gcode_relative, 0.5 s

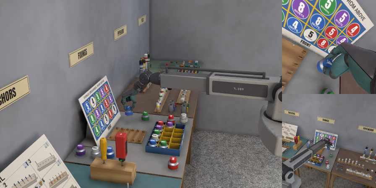R 851 -206 910, 0 -1 -100, 98 -19 0, 24, tips 15 27 121, 24 65 123, 7 68 123, -9 29 68, -17 30 58. Base. Camera 428 1379 1639, 20 -91 -36, -98 -21 -1

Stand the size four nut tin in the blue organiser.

G91 G1 X-82.3 Y56.9 Z12.7 A0.3 B0.1 C23.1 S9.5
M100 (ring) 0.1 0.0 -2.3
M100 (little) -0.8 1.2 -2.1
